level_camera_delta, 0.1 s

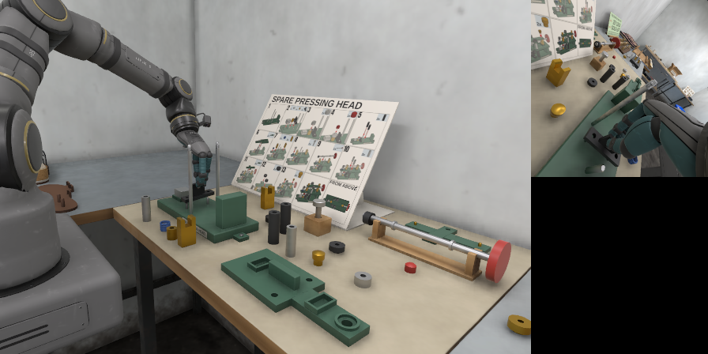R -139 218 775, 0 100 0, 57 0 -82, 2, tips 12 29 104, 18 42 105, 4 44 106. Base. Camera 1117, 1 25 97, 100 -3 0

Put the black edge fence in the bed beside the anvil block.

R499501500496502501498t502513496i499492497m500497499 B500500500
